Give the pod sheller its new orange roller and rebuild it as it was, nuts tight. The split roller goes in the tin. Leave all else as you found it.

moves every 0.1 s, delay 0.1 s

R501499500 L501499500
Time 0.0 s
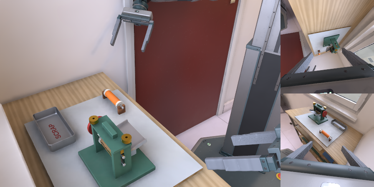C535 R486627511471563428405493532128e589582576 L547620358430555545435476428128e656596385

B502503495
B509511483
R502499500 B518521466
B527530451
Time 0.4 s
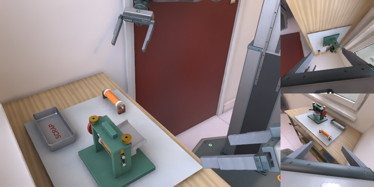C535 R488627513469563429407493535128e592582575 L543620359431556547433475430128e654596382

B533537440
B537540433
B537541431
B535538435
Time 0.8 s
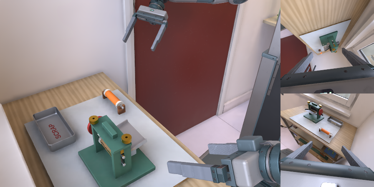C535 R500626516456563436414493551128e611582560 L526620354441555559421476443128e640596360

B530534443
B524526455
B515517470
B506507487
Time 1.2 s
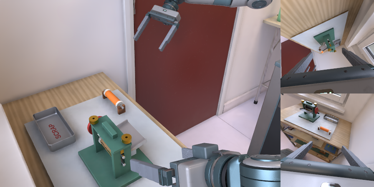C535 R509626518447563444423493564128e628581543 L509620354451555567413476456128e622596341

hold
hold
hold
hold
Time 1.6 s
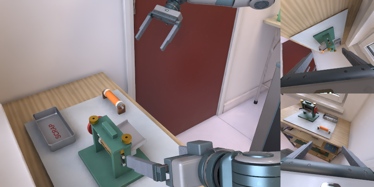C535 R510627520446563444424493565128e630581541 L509620356452556568413476458128e620596339

hold
hold
hold
hold
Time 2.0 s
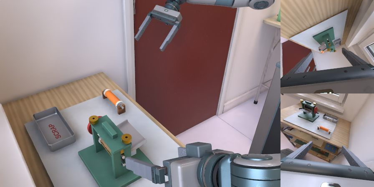C535 R509627518446563444424493565128e629582541 L508620355452555568413476457128e620596339

hold
hold
hold
R498497491503498500460 L501499499496501501460
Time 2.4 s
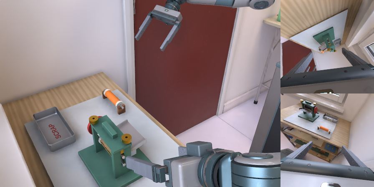C535 R510627519446563444424493565128e629582541 L508620355452556568413476457128e620596339

R495496482506497501460 L501499499492502503460
R489493467510494501460 L501499498486503505460
R484491455513491501460 L501500497482504506460
R480489444516488501460 L500500497478505507462
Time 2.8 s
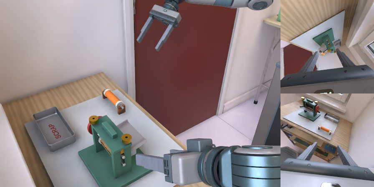C535 R507625510449568447421487560073e626583541 L508620354451561562413467463050e621596338

R478488439518486500469 L500500496477506506500
R477487436519486500500 L500499496476506506500
R477486435519485500500 L500498496477507506500
R477486435518485500500 L501498496476507505500
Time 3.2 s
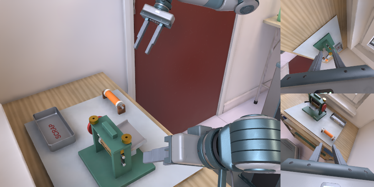C535 R500623493456577453414478545042e614587542 L508621353450571549414455477042e622595336

R478486436518484499500 L501498496476508505500
R478486436518483499500 L501498496476508504500
R477485436517483498500 L501499495477508504500
R477486436517483498500 L501498495477508503500
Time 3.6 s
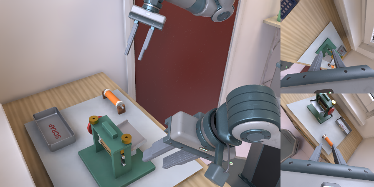C535 R491618469466587464406472521042e579594537 L508620352450580532415447500042e622594333

R477486436516482497500 L501498495477508503500
R478488435516481497500 L501497495477508502500
R478490434515481496500 L501497495476509501500
R478493433515481495500e411480446 L501497495476509500500
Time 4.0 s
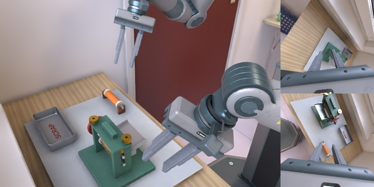C535 R484615449475593474404473497042e549595522 L508620350450585515418447522042e621592331

R478496433514480495500e410467452 L501497495476509500500
R478499434514480494500e412458455 L501496496477509500500
R478503435513480494500e422457450 L502496496478508499500
R478506435512481493500e433458442 L502496497482507499500
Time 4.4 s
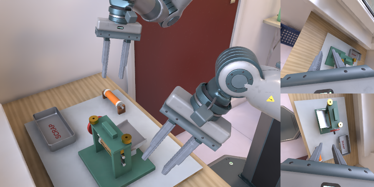C535 R476615427486598486406482473042e521584506 L508619349451587497421456542042e618590329

R478508435511481493500e443458437 L501496497486505499500
R480509438510481493500e456463433
R481508443508483493500e468469433 L502499499496502500500
R486506454506486494500 L502499500498501500500
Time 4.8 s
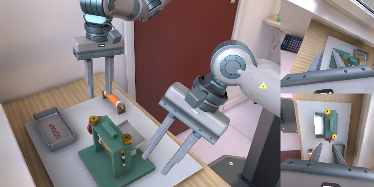C535 R469618410494600495411493454042e507574491 L508619348451587489422462550042e616589328

R491504466504494495500
R496502479502516497500
R499501490500538499500
R500500497499538500500
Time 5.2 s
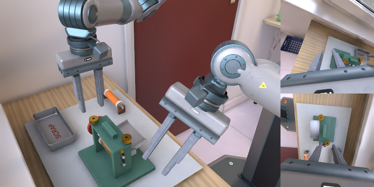C535 R466619400500600501411500455042e502568475 L508619348451586488423463551042e616589328

hold
R501499500500511501500
hold
hold
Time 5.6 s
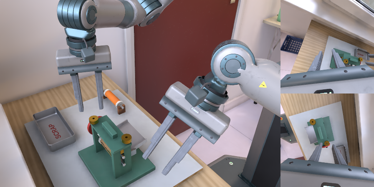C535 R466620399500600500402500482042e505571472 L508619348451586488423463551042e616589328

R501499500500500500500
L501499500
hold
hold
L502498500
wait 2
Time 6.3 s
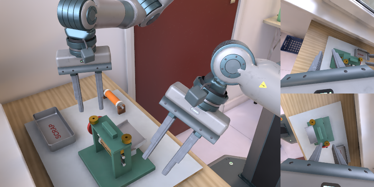C535 R466620399500600500402500482042e505571472 L508618348451586488423463551042e616589328

hold
R502508502500500500494
R502517504
R503527504
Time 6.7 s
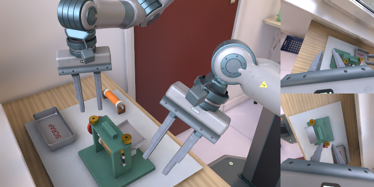C535 R466621399500600500402500482036e505572472 L508618348451586488423463551042e616589328

R502530503
R501527501
R501521500e503503500
R501512500
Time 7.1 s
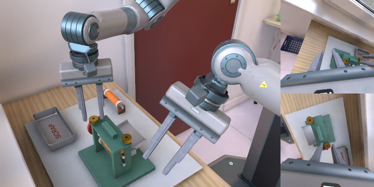C535 R466630400500600500402500482036e508575473 L508618348451586488423463551042e616589328

R501505500500497500481
R501501500500477500500
R501500500500455500500
R501500500500436500500
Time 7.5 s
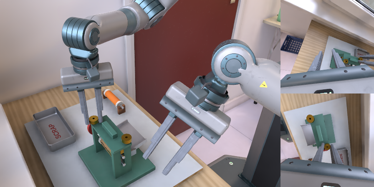C535 R466632400500600500407500464027e507573474 L508618348451586488423463551042e616589328

R501500500500428500500
R501500500500425500500e482478509
R501500500500425500500
R501500500500424500500
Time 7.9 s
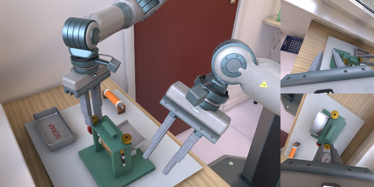C535 R466632400500600500452500412027e503569476 L508618348451586488423463551042e616589328

R501500500500424500500
R501500500500424500500
R501500500500424500500
R501500500500424500500
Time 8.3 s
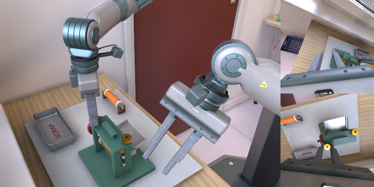C535 R466632400500600500542500409027e497561479 L508618348451586488423463551042e616589328

R502500500500424500500e488481501
R502500500500424500500
R502500500500424500500
R502500500500424500500
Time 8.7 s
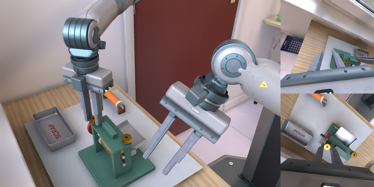C535 R466632400500600500595500470027e493555480 L508618348451586488423463551042e616589328

R502500500500424500500
R502500500500424500500
R502500500500424500500
R502500500500424500500
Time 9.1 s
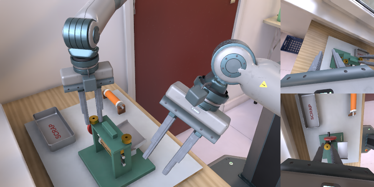C535 R466632400500600500586500551027e491551480 L508618348451586488423463551042e616589328

R502500500500424500500e493485497
R502500500500424500500
R502500500500424500500
R502500500500424500500
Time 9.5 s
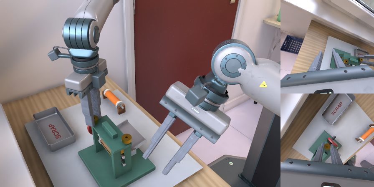C535 R466632400500600500531500595027e489547480 L508618348451586488423463551042e616589328

R502500500500424500500
R502500500500424500500
R502500500500428500500
R502500500500447500500e497491496
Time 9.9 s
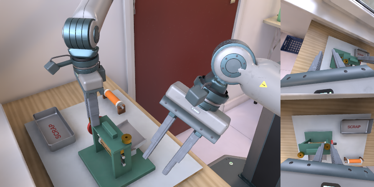C535 R466632400500600500450500587027e487544480 L508618348451586488423463551042e616589328

R502500500500469500500
hold
hold
hold
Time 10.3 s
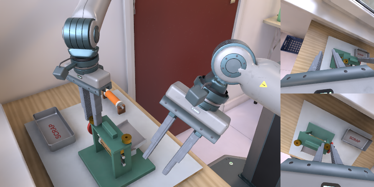C535 R466632400500600500422500563027e486541479 L508618348451586488423463551042e616589328

hold
hold
R501500501500524500510
R501500501500547500507
R500499501500565500500
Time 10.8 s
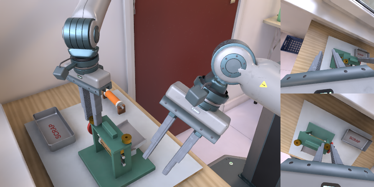C535 R466632400500600500429500571037e487542479 L508618348451586488423463551042e616589328

R501499500500572500500
R501498500500574500500
R501499500500575500500e505511498
R501499500500576501500
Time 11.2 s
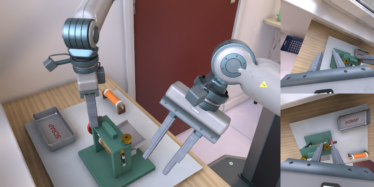C535 R466632400500600500489500599034e488545480 L508618348451586488423463551042e616589328

R501499500500576501500
R501499500500575500500
R501498500500575500500
R501499501500575500500
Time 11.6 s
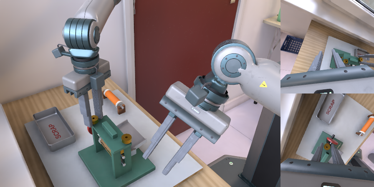C535 R466632400500600500566500575034e490549480 L508618348451586488423463551042e616589328

R501499500500576500500e507513496
R501499500500576500500
R501499500500575500500
R502499500500575500500
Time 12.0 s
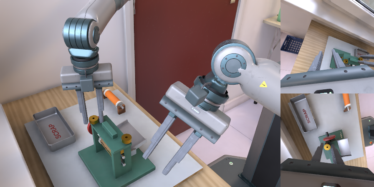C535 R466632400500600500600500502034e492553480 L508618348451586488423463551042e616589328

R501499501500575500500
R501499500500575500500
R501499501500576500500e510516494
R501499500500576500500
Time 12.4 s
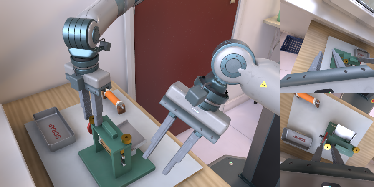C535 R466632400500600500562500421034e496560480 L508618348451586488423463551042e616589328

R501499500500575500500
R501499501500575500500
R501499501500575500500
R502499500500575500500e514518491
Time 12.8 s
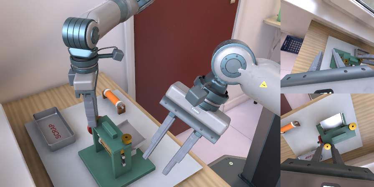C535 R466632400500600500484500401034e500566478 L508618348451586488423463551042e616589328

R501499500500575500500
R501499500500575500500
R502500500500572500500
R502499500500555500500e512513490
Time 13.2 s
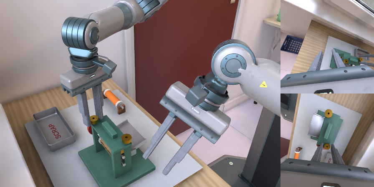C535 R466632400500600500417500445034e505572475 L508618348451586488423463551042e616589328

R502499500500531501489
R501499500500493501500
R501499500500461501500
R501499500500439500500
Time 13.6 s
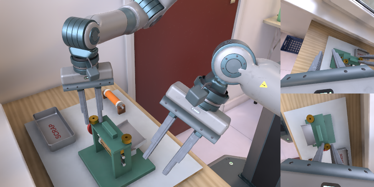C535 R466632400500600500403500475027e507574474 L508618348451586488423463551042e616589328

R501499500500429500495
R501499500500425500500e482478507
R501499500500424501500
R501499500500424501500
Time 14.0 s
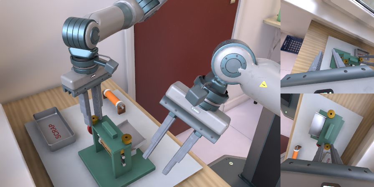C535 R466632400500600500452500412027e501567478 L508618348451586488423463551042e616589328

R501499500500424501500
R502499500500424500500
R502499500500424500500
R502499500500424500500e487480501
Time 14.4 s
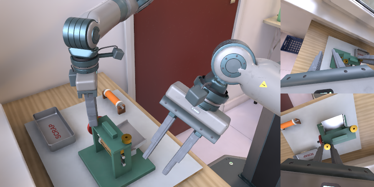C535 R466632400500600500522500403027e498562479 L508618348451586488423463551042e616589328

R502499500500424500500
R502499501500424500500
R502499501500424501500
R501499501500424501500
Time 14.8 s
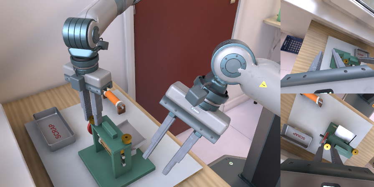C535 R466632400500600500592500461027e493555480 L508618348451586488423463551042e616589328

R501499501500424501500
R501499500501424500500
R501499500500424501500e492484496
R501499500500424501500
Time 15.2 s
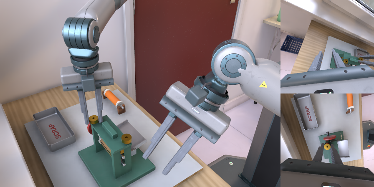C535 R466632400500600500595500532027e491552480 L508618348451586488423463551042e616589328

R501499500500424500500
R501499501500425500500
R501499501500424500500
R501499501500424501500
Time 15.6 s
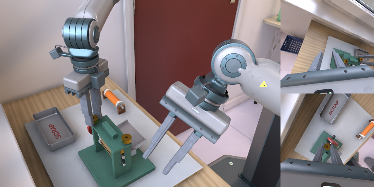C535 R466632400500600500540500592027e489547480 L508618348451586488423463551042e616589328

R501499500500424501500
R501499500500424500500e495487495
R501499500500428500500
R501499500500447500500
